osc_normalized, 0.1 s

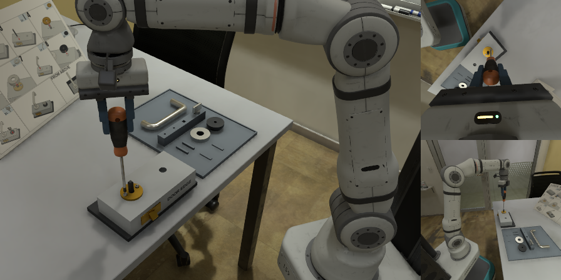R 511 -187 244, 0 0 -100, 100 -9 0, 31. Base. Camera 567 418 691, -28 -73 -62, -95 32 5

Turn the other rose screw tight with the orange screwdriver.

[0.000, 0.000, 0.000, 0.001, -0.001, 0.341, 0.61, 0.000, 0.000, 0.000]
